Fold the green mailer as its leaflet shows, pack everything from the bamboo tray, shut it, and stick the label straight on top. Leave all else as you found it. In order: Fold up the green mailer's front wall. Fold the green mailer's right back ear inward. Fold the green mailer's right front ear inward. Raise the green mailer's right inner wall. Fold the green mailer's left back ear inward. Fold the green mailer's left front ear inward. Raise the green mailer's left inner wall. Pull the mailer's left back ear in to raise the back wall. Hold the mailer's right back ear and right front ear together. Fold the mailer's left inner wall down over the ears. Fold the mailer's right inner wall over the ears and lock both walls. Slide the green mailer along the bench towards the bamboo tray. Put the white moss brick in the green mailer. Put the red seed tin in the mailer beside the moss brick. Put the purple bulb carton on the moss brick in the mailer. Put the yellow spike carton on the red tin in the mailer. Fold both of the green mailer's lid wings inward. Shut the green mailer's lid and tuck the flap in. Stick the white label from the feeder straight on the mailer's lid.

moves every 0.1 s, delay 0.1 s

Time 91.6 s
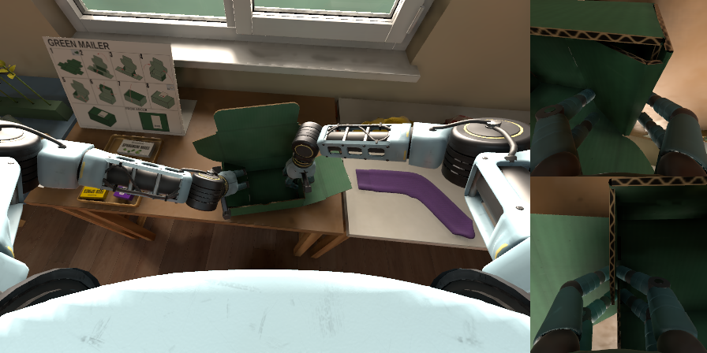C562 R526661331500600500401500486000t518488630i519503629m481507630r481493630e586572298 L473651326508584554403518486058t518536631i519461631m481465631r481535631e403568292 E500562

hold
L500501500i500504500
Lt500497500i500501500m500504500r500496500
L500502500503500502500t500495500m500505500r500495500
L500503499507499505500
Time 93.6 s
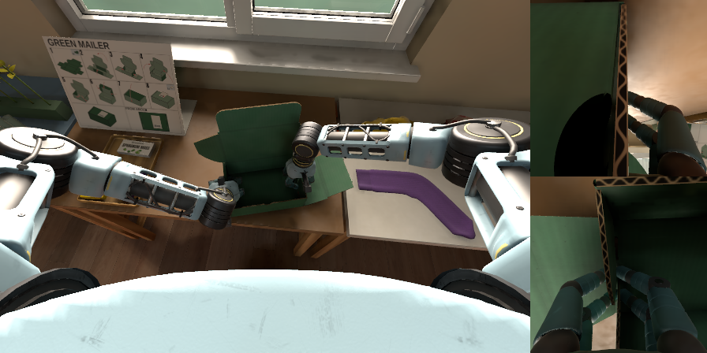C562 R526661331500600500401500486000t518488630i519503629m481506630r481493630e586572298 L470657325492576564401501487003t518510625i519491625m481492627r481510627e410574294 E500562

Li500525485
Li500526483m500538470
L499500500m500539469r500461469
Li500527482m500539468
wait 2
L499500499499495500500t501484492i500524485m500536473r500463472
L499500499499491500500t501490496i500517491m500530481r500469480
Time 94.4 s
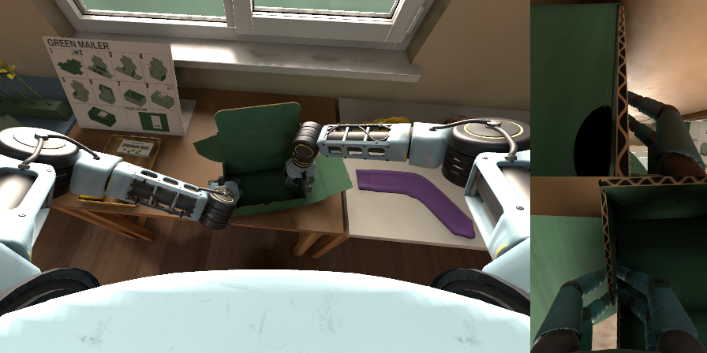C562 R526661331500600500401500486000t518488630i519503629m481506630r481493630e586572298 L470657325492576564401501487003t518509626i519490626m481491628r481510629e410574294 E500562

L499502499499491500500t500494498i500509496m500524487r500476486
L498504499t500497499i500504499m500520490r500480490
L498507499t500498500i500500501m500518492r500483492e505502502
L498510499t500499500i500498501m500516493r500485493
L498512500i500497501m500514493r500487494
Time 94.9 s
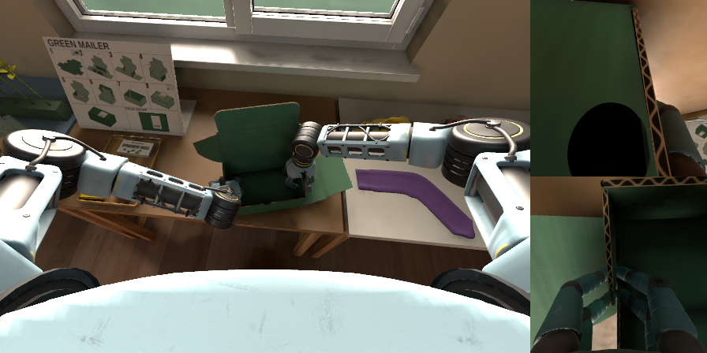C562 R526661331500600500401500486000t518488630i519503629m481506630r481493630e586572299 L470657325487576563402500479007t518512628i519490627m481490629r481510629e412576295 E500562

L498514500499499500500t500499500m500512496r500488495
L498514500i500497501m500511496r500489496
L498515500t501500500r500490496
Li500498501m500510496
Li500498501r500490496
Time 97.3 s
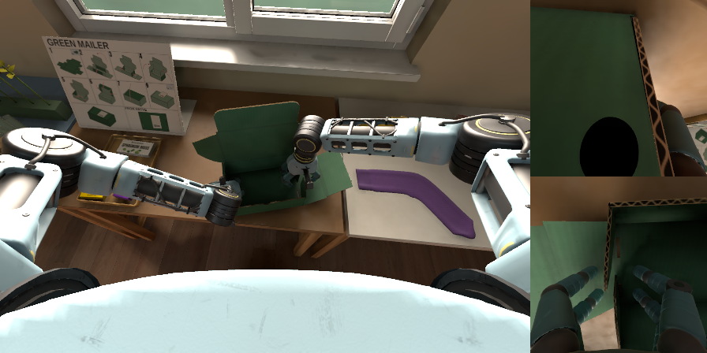C562 R526652331500600500401500486056t518461631i519533631m481534631r481465631e589568298 L470659324486579560402500478013t518514629i519485628m481489630r481510629e412575295 E500562

R500470499
R503474499500500501500
R508475498500500502500i500501500
R518476497501500506500
R529476496501500509500
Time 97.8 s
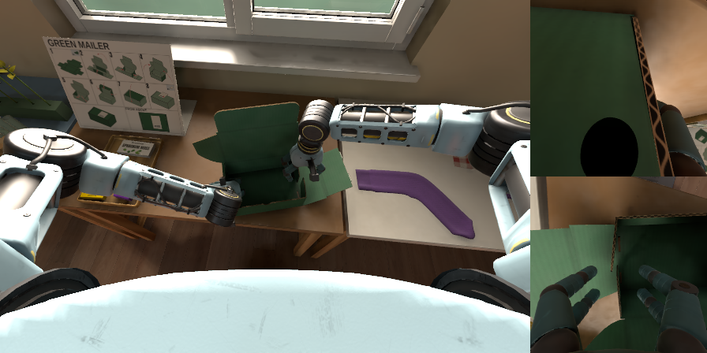C562 R529643330497600500401497486055t518464631i519535631m481535631r481465631e594563297 L470659324486579560402500478013t518514629i519485628m481489630r481510629e412576295 E500562

R540476496501500512500
R547477498501500514500
R552482501501501514500
R554488504501501514500
R555496508501500512500
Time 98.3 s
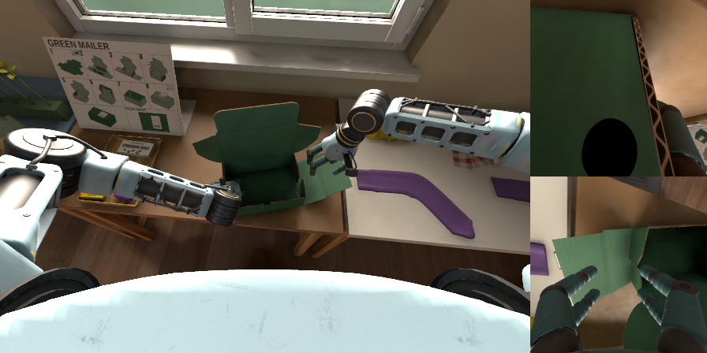C562 R549634331477597502404477487055t518464631i519535631m481535631r481465631e613559281 L470659324486579560402500478013t518514629i519485628m481489630r481511629e412576295 E500562

R555503513501500511500
R555512517500500510500
R554519521500500509500e506503489
R552528523499500507500
R548531524500500505500
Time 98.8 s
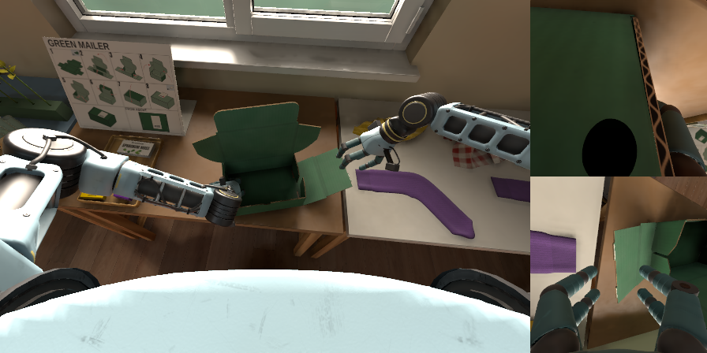C562 R568639337464593502407465487055t518464631i519535631m481535631r481465631e619559272 L470659325486579560402500478013t518514629i519485628m481489630r481511630e412575295 E500562

R533524518500500503500
R518513510
hold
R500501500
hold
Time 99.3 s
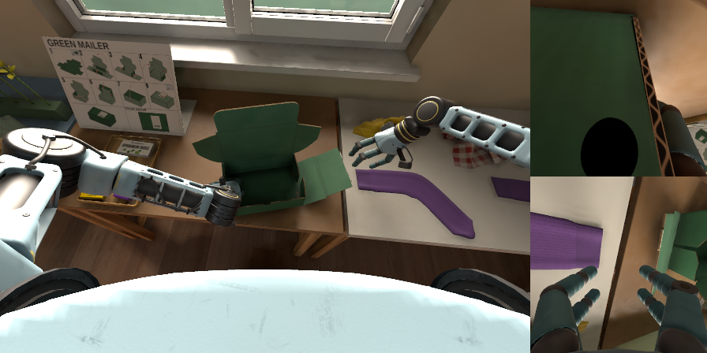C562 R577645342462592502408462487055t518464631i519535631m481535631r481465631e617562274 L469659324486579560402500478013t518514629i519485628m481489630r481511630e412575295 E500562

hold
hold
hold
R497500500
hold
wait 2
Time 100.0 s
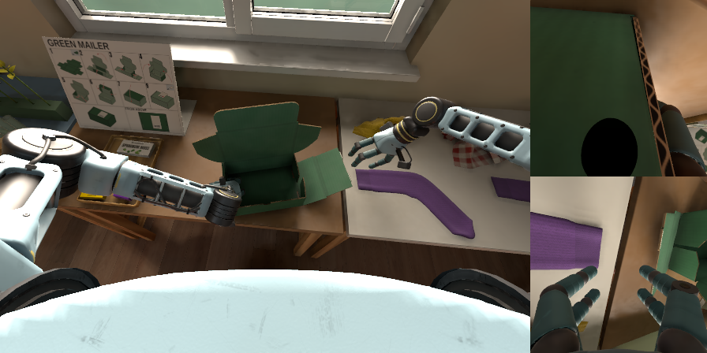C562 R577645342462592502408462487055t518464631i519535631m481535631r481465631e617562274 L470659324486579560402500478013t518514629i519485628m481489630r481511630e412575295 E500562

hold
R496507501500499503500
R493514503499499506500
R489518502499499509500
R486515501499499509500
R485510499499500509500
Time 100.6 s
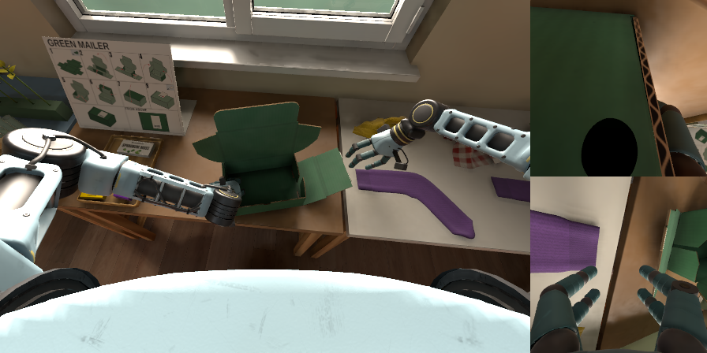C562 R574650343455589500412455486055t518464631i519535631m481535631r481465631e614566276 L470659324486579560402500478013t518514629i519485628m481489630r481511630e412575295 E500562

R484505498499500508500
R483499497499500506500
R482493497499500505500
R480485497
R477480496
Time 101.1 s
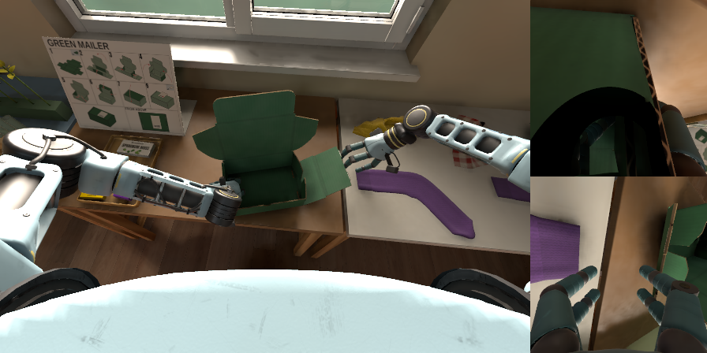C562 R568650342447585499416447487054t518464631i519535631m481534631r481465631e614568277 L469659324486579560402500478013t518514629i519485628m481490630r481511630e412575295 E500562

R472477495m500502500e503488501
R469474495
R466475494m500501500
R464477494
R462481494500500499500
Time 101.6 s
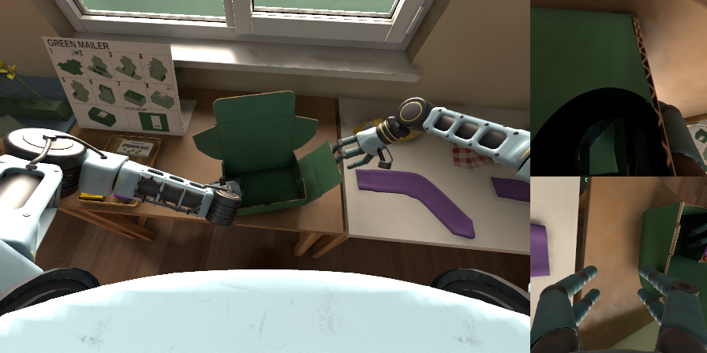C562 R557641340447585499416447487055t518464631i519535631m481535631r481465631e615563277 L470659324486579560402500478013t518514629i519485628m481489630r481511630e412576295 E500562

R460483494
R458486493501500497500
R457489493501500496500i500501500
R457493493503501495500
R457497492505502494500e487495517
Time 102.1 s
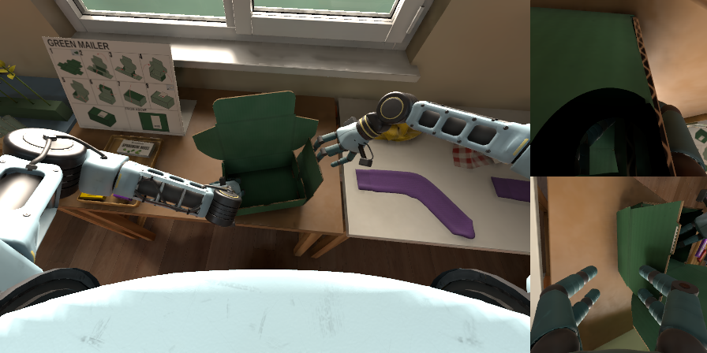C562 R541635338450586499414450487055t518464631i519535631m481536631r481465631e612562281 L470659324486579560402500478013t518514629i519485628m481489630r481511630e412576295 E500562

R458504492509504492500
R461510491514506492500i500502500
R466516491518507491500i500502501
R472520491521507491500i500503501
R479526492522507491500
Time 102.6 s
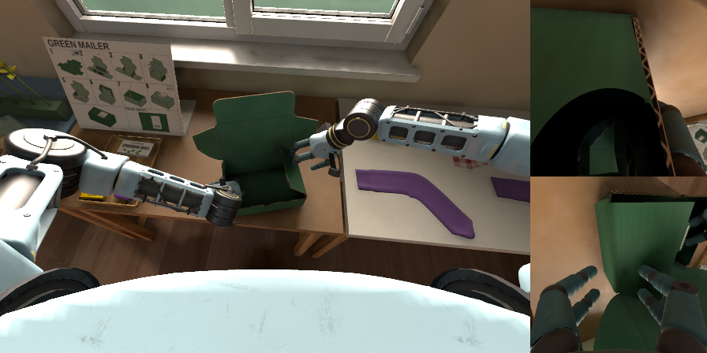C562 R526639335462590520408464486053t518464631i519534631m481536631r481465631e607562287 L470659324486579560402500478013t518514629i519485628m481490630r481511630e412576295 E500562

R485530493522507491500i500504501
R492534495522506491500
R497533496521505490500i500503500
R500524497515503492500
R501514498509502495500
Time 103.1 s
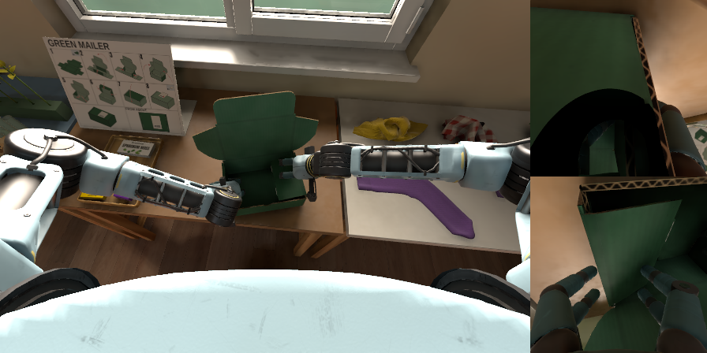C562 R522651334475585547403480485058t518464631i519539631m481536631r481465631e602573288 L470659325486579560402500478013t518514629i519485628m481489630r481511630e412576295 E500562

Ri500499500
Ri500498500
Ri500497500
Ri500496500
hold
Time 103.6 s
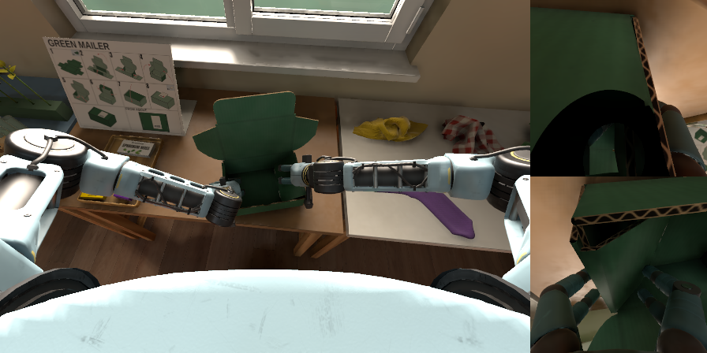C562 R523652333477583550403482485059t518464631i519539631m481536631r481465631e602574287 L470659325486579560402500478013t518514629i519485628m481489630r481511630e412576295 E500562

Ri500495500
Rt500502500i500498500m500498500r500502500
R500501500503500499500t500505500i500499500m500495500r500505500
R500502500507500497500i500501500
R499503499511501496500t500505500m500495500r500505500
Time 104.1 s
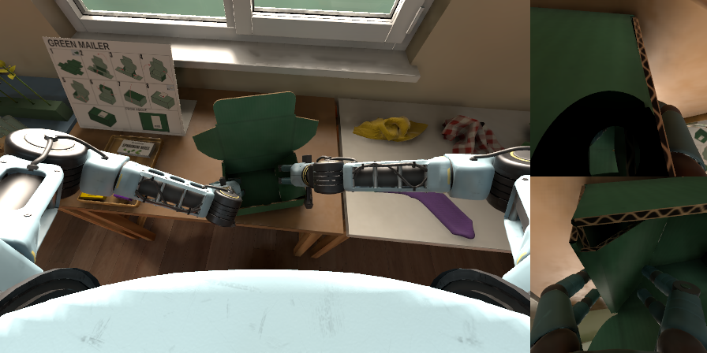C562 R523652334477583551403483485055t518467631i519538631m481533631r481467631e602575287 L470659324486579560402500478013t518514629i519485628m481489630r481511630e412576295 E500562

R499504499513501496500t500505500m500495500r500505500
R499505499510501496500t500505500m500495500r500505500
R501506500507501496500t500505500m500495500r500505500
R502507500t501500500m500495500r500505500
R502508500502500497500t500499500m500495500r500505500
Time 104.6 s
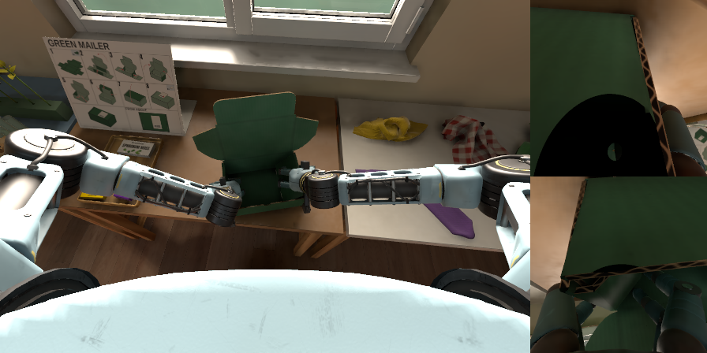C562 R523654334482577562402490484050t518474631i519540631m481527631r481474631e600579286 L470659325486579560402500478013t518514629i519485628m481489630r481511630e412576295 E500562

R502508500501500497500m500495500r500505500e495501504
R502508500501500496500i500499500m500495500r500505500
R503507501500500496500m500501500r500505500
R503505500500500496500m500501500r500505500
R504503501500500497500t500509498i500486499m500486496r500512496
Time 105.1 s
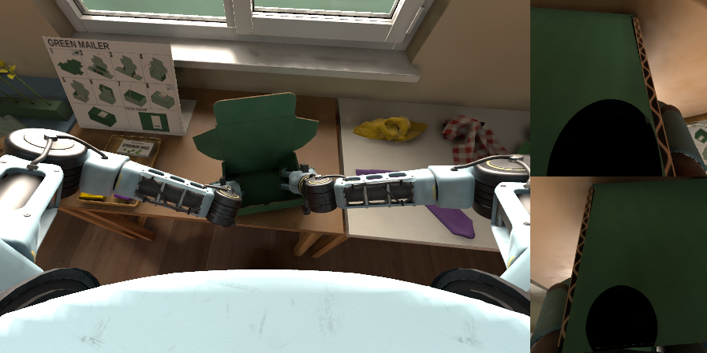C562 R524657334486576563401495484052t518472631i519540631m481525631r481480631e599579287 L470659325486579560402500478013t518514629i519485628m481489630r481511630e412576295 E500562

R504502500500500497500t500522492i500465491m500466485r500529485
R504502500500500497500t500532485i500450479m500453470r500541471
R503501500500500496500t500526486i500457478m500458470r500540470
Rt500519490i500468483m500462472
Rt500520491i500476486m500463474r500539472
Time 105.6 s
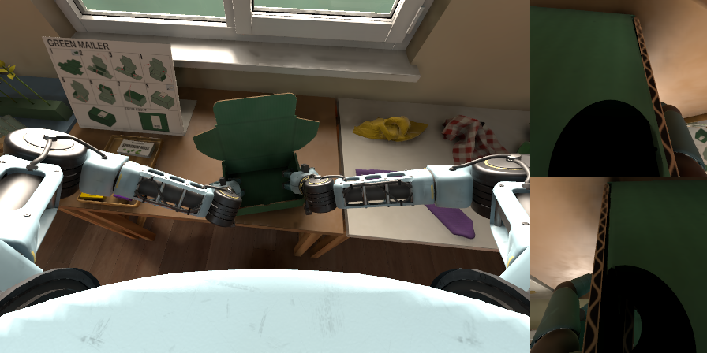C562 R526658334489577563401499484003t518490625i519510625m481509626r481491627e598579287 L470659324486579560402500478013t518514629i519485628m481489630r481511629e412576295 E500562

Ri500476485r500539471
Ri500475485
Ri500474483m500462471
hold
hold
R497500499500505500500t500517491i500476485m500464474r500536473
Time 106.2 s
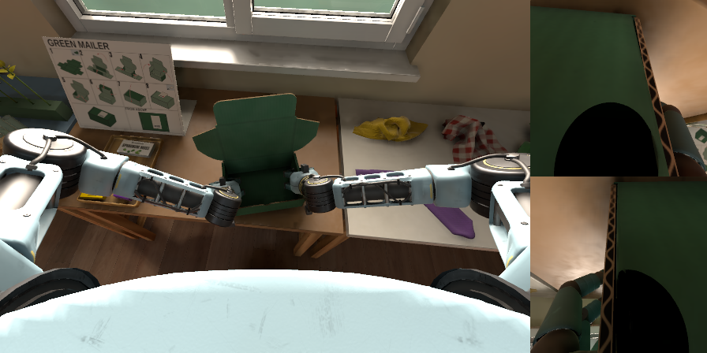C562 R526658334490577563401500484003t518491627i519510626m481510628r481492628e598579287 L469659324486579560402500478013t518514629i519485628m481489630r481511629e412576295 E500562

R497500499500509500500t500512495i500483491m500470482r500530481
R497502499500509500500t500507497i500491495m500477488r500523487
R497504499t500505498i500496498m500481491r500519490
R497507499t500504499i500499500m500483493r500516492
R498509500t500503499i500502500m500486494r500514493
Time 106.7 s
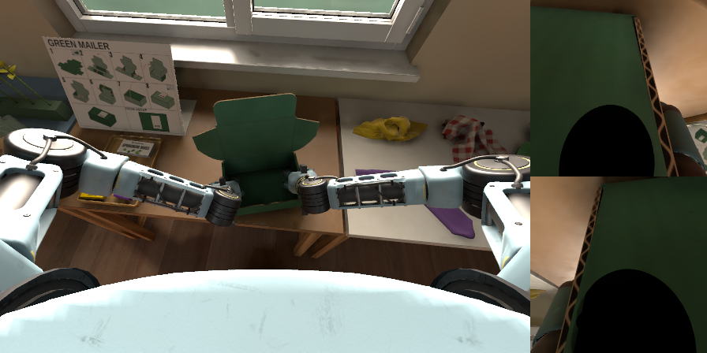C562 R526658334495576564400501492005t518489628i519510626m481511629r481491629e596581288 L469659325486579560402500478013t518514629i519485628m481489630r481511629e412576295 E500562

R498512500t500502499i500504501m500487495r500513494
R498513500i500505502m500488495r500511495
R498514500t500502499i500505502m500489496
R499514500i500504502r500510496
Rt500502500i500503501m500490497
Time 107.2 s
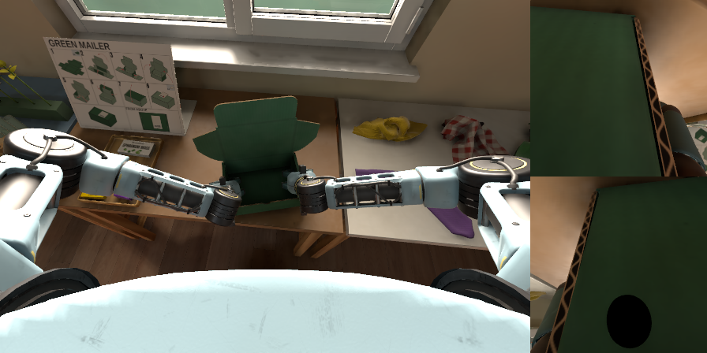C562 R526659335496577563400501493013t518487628i519515628m481510629r481490629e595582289 L470659325486579560402500478013t518514629i519485628m481489630r481511629e412576296 E500562

R500512500m500491497
Ri500502500
Rr500511496
Rm500492497
hold
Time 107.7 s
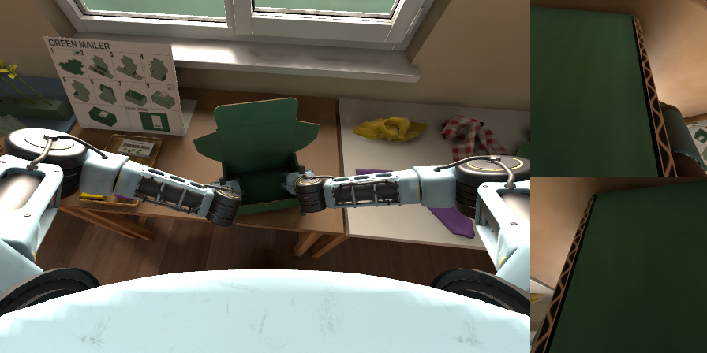C562 R526660335497578562400501493016t518486629i519518628m481510629r481489630e594582289 L470659325486579560402500478013t518514629i519485628m481489630r481511629e413576295 E500562

L499501502
L499497502504498501500
Rm500493497 L500496502504497501500
hold
R501508500 L500499502
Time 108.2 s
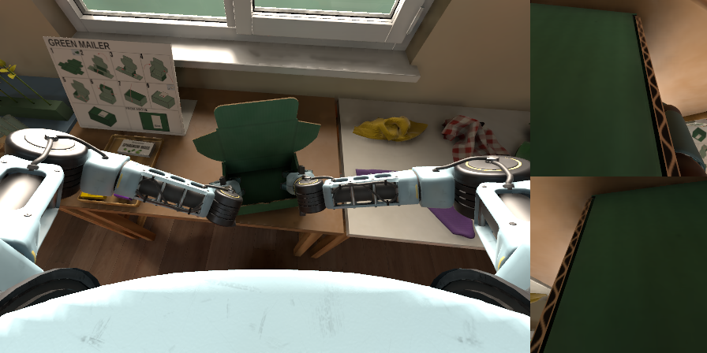C562 R526660334497578563400501494016t518486629i519518628m481509629r481488630e594583289 L470658325485578561403500476013t518514629i519485628m481489630r481510629e413576295 E500562

L500503501
L500506501
L500508501
L500509501
L500511501
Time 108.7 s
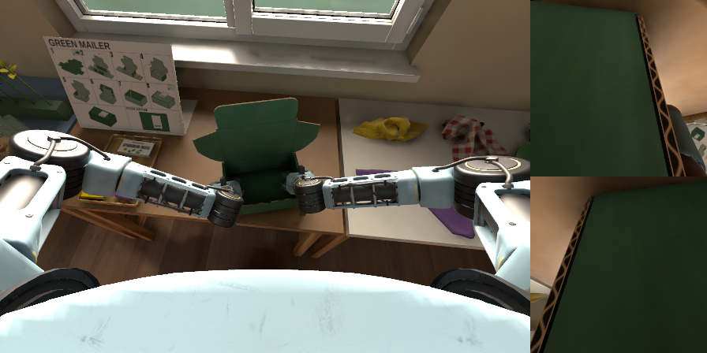C562 R526660335498578563400502494016t518485629i519518628m481509629r481488630e594583289 L470659325485578561403500476013t518514629i519485628m481489630r481510629e413577296 E500562

L500513501
L499514501
hold
hold
hold
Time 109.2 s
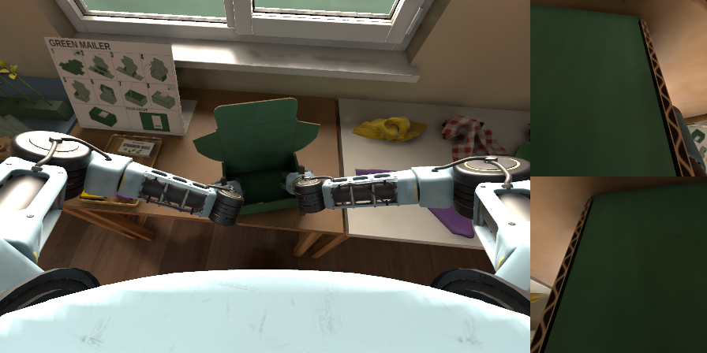C562 R526660335498578563400502494016t518485629i519518628m481509629r481488630e594583290 L470660326484579560403500475014t518514629i519485628m481490629r481511629e413577296 E500562

hold
R500504501501499501500 L500505501502500500500
R499500501500500500500 L500499501500501500500
R494499503500501500500 L496498505
R488499506501501501500 L490498510501503500500
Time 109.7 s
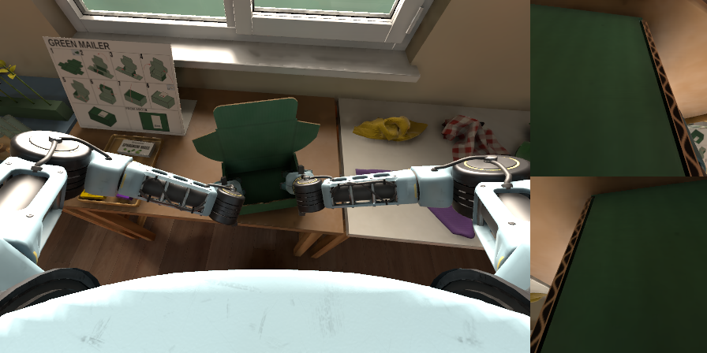C562 R525660334499578562400503495017t518486629i519518628m481510629r481489630e593583289 L470659325484579559403499475014t518515629i519485628m481490629r481511629e413577295 E500562

R477500512501503501500r500511496 L479499519502504499500e483486497
R467500516501504501500 L468499526502506499500
R458500521501506501500r500511495 L459499534501507499500
R454500523501507501500e450509514 L454500538501508500500
R453500524501507501500e447507512 L454500539501508500500
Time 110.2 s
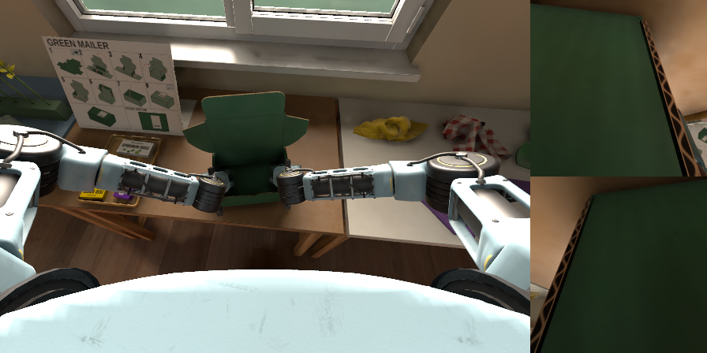C563 R513660341503578563400503502017t518485629i519518628m481510629r481489630e580586293 L457659336488579560402499482014t518515629i519485628m481490630r481511630e404570292 E500562

R456500522500506501500 L458499536501507500500
R464500518500505501500 L466499529501506500500e481495486
R474500512500504501500 L475499521
R484500506 L486500512501503500500
hold
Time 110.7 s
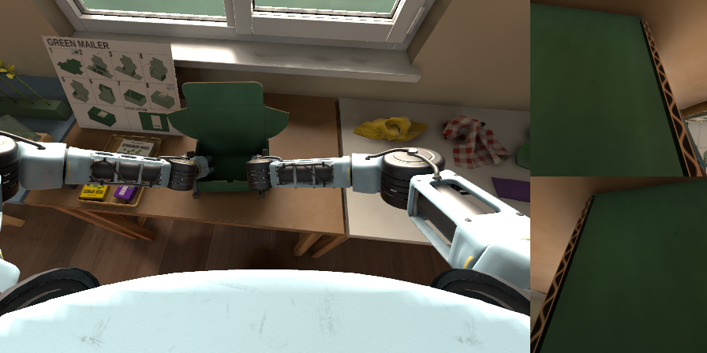C563 R501660348508578562400503509017t518485629i519518628m481510629r481489630e565588295 L444659347493579561401499489014t518515629i519485628m481490630r481512630e397566287 E500562

R497500500
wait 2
Rt500502499m500496499r500506498 Lt500499500m500504498r500495498
R500501500501499501500t500501500m500499500r500501500 Lt500501500m500501500r500501500
Rt500498500i500502500m500502500r500498500 Lt500502500i500498500m500498500r500502500
Rt500496500i500505500m500504500r500496500 Lt500504500i500495500m500496500r500504500
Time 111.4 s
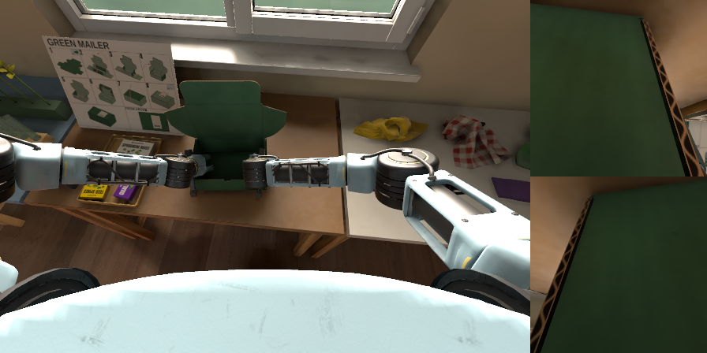C563 R500660348508578562400502509018t518484630i519518628m481510629r481487631e564588295 L444659347493579561401499490016t518516629i519484628m481490630r481514630e396566286 E500562

Rt500496500i500503500m500505500 Lt500511500i500488501m500483500r500514500
Ri500498500 Lt500523502i500477503m500472501r500529500
Rm500506501r500495500 Lt500519501i500481502r500523500
Rt500498501i500499502m500507501r500494500 Lt500513501r500515500
Rt500497501i500502502m500507501r500494500 Li500494500r500505500
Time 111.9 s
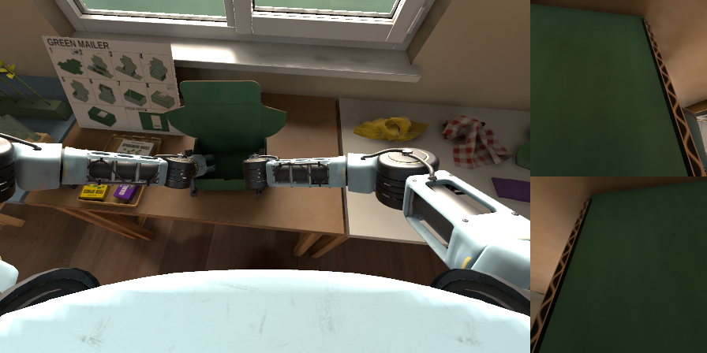C563 R500660348507578562400502509023t518480630i519519629m481518630r481480631e564588295 L444659347493579561401500490060t518539631i519463631m481463631r481538631e396566286 E500562

Ri500504502m500505501
Ri500504502
Ri500505502
R501500499i500505502
R501499499i500506502 L500498499i500499500
R501490500497499500500i500506502 L500489500497501500500
R502476501491498501500i500506502 L499475502491503500500
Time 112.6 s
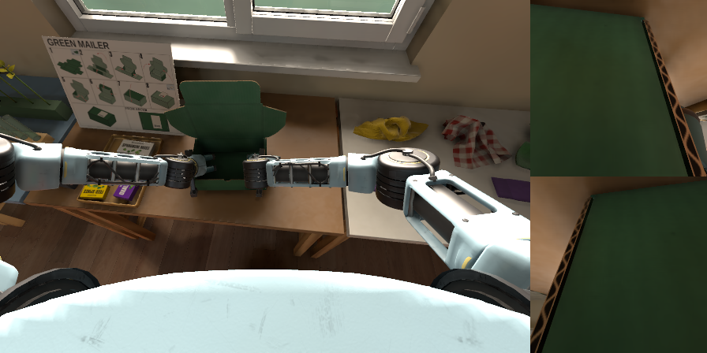C563 R500659348507578562400502509029t518478631i519522631m481522631r481478631e564587295 L444659347493579561401499490062t518539631i519461631m481461631r481539631e396566286 E500562

R503461502486496502500i500502500 L500461503486504499500
R503453501482495502500i500499499m500501500 L500453503483505499500
R503450502481495502500i500498499 L501451503482506499500
R503449502480495502500e510472512 L501450503481506499500
R505453494481493503500t501499500e514474509 L498452493481506497500
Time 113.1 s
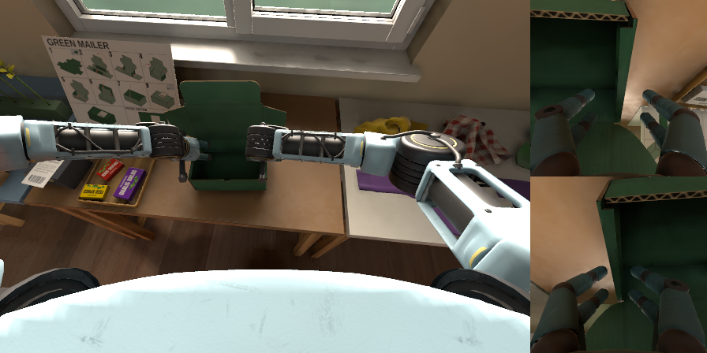C563 R500642349502590543400501503030t518478631i519523631m481522631r481478631e570579300 L443642348498590543400499497063t518539631i519461631m481461631r481539631e392552286 E500562

R509460481483489504500 L490456476482504494500
R515467468485486505500 L483461458483503491500
R518471461487484505500 L479464448484502490500
R519473458487484505500 L478465444484502489500
R519474458487483506500 L477466444484502490500
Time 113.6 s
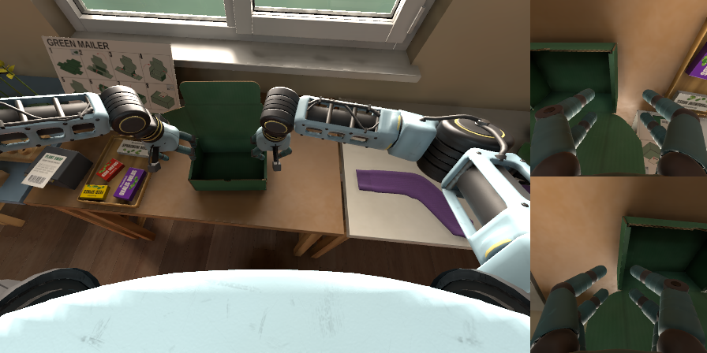C563 R505629337491597523401494485030t519477631i519523631m481523631r481478631e582573299 L437627334509597521400510500063t518539631i519461631m481461631r481539631e382546271 E500562

R519475459486483506500 L481472454486501491500
R519475459486483506500 L488482470
R516479466488486504500 L496491485
R511487477
hold
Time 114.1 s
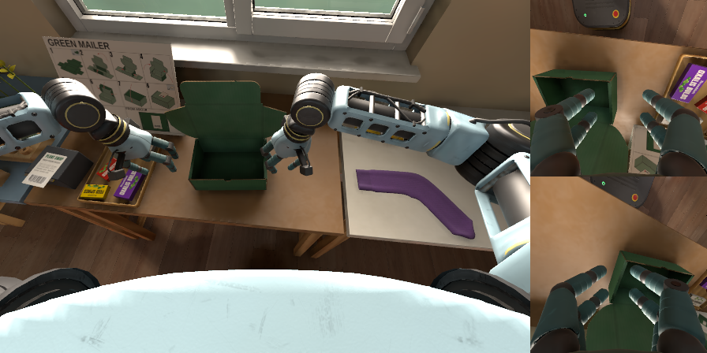C563 R511620323481598504407484467030t519477631i519523631m481523631r481478631e594570295 L432619322518598510402518500063t518539631i519461631m481461631r481539631e376547259 E500562

hold
R501499498
hold
hold
R501500499500500501500
L500499498
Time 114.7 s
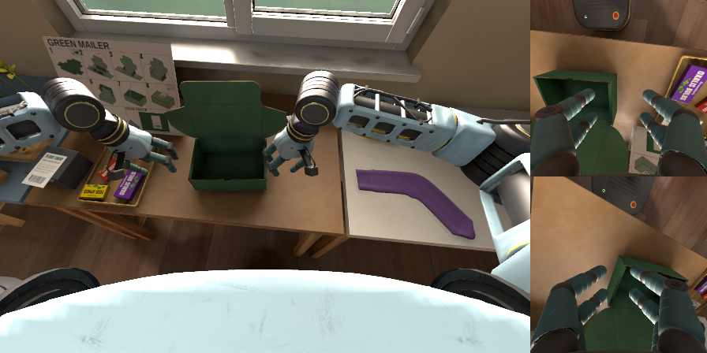C563 R512620322481598502407483466030t519477631i519523631m481523631r481478631e594570294 L432619322517598509402518500063t518539631i519461631m481461631r481539631e376547259 E500562

hold
hold
hold
hold
B500503500
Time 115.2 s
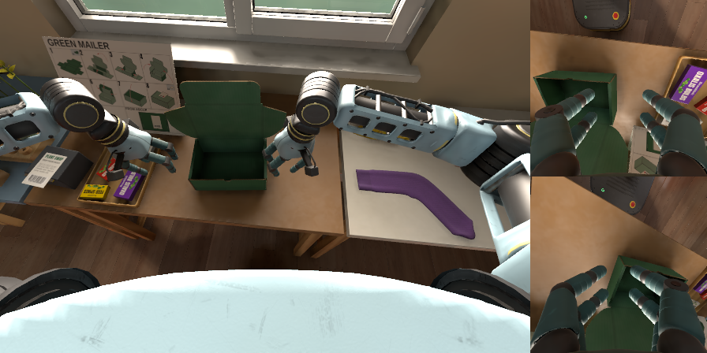C563 R512620322481598502408482466030t519477631i519523631m481523631r481478631e594570294 L432619321517598509402518500063t518539631i519461631m481461631r481539631e376547258 E500562

B501514500
B501529500
B501542500
B501549500
B501551501
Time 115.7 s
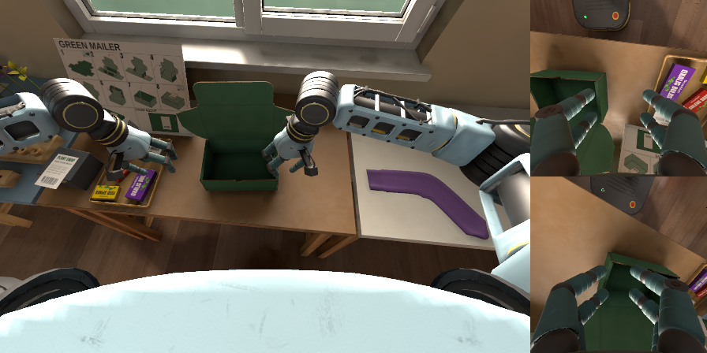C563 R511620322480598502408482466030t519477631i519523631m481523631r481478631e593570294 L432619321517598509402517500063t518539631i519461631m481461631r481539631e376547258 E500562

B501545500
B501534500
B501519500
hold
hold
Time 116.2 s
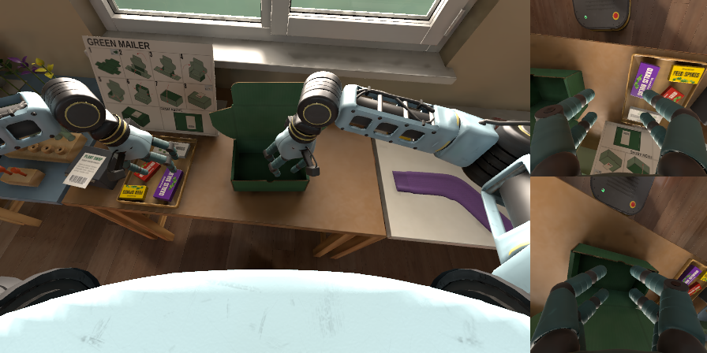C563 R513620322481598502407483466030t519477631i519523631m481523631r481478631e597570294 L434619321518598509402518500063t518539631i519461631m481461631r481539631e378547259 E500562

hold
R499499499
hold
hold
hold
